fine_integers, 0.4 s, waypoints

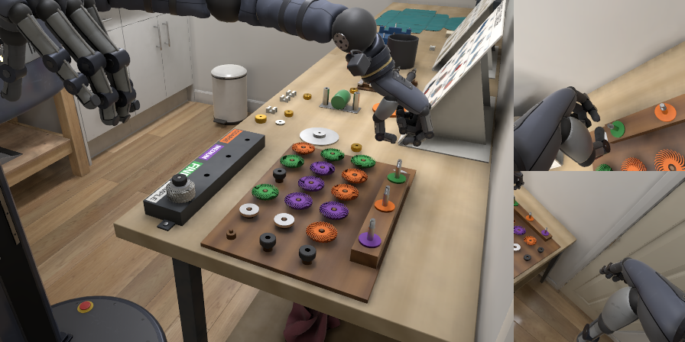R 440 -278 331, 0 0 -100, 100 0 0, 96, tips 15 -12 123, 21 106 124, 4 106 125, -13 107 122, -28 104 102. L 756 164 99, -1 0 -100, -100 0 1, 2, tips 17 -34 104, 19 -58 104, 6 -44 72, -10 -40 64, -21 -39 59. Base. Camera 703 -587 472, -24 83 -51, 96 27 -1
44020,-27794,33080,-22218,-22209,8,9600,1494,-1205,12306,2111,10565,12424,394,10633,12532,-1255,10668,12163,-2815,10436,10223,75555,16446,9894,22141,-22171,-132,237,1749,-3376,10363,1879,-5848,10420,627,-4377,7240,-1007,-4022,6441,-2120,-3915,5858,0,0,0

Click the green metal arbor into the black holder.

43966,-27760,33131,-22218,-22214,-9,9600,1492,-1200,12307,2112,10562,12425,393,10631,12533,-1256,10666,12164,-2815,10434,10224,76140,16488,7674,22221,-22200,8,1273,1692,-2719,10698,1682,-6674,10792,624,-4351,7431,-987,-4034,6616,-2120,-3915,5958,-4,0,3
